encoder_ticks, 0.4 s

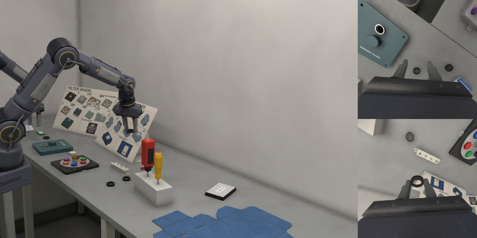R joints 22 25 5 84 -15 51 -28, 537 -389 212, 27 7 -96, -25 97 0, 34. L joints 2 42 -15 82 -12 54 6, 538 316 112, 0 0 -100, -19 98 0, 51. Torso joints 587. Base. Camera -678 -1422 651, 82 52 -24, 55 -84 4
2301,2337,2100,3007,1880,2631,1725,34,2068,2526,1882,2977,1909,2659,2111,51,587,0,0,2048

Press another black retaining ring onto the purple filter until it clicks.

2247,2323,2083,3132,1844,2533,1811,24,2101,2616,1890,2844,1927,2696,2102,51,587,0,0,2048
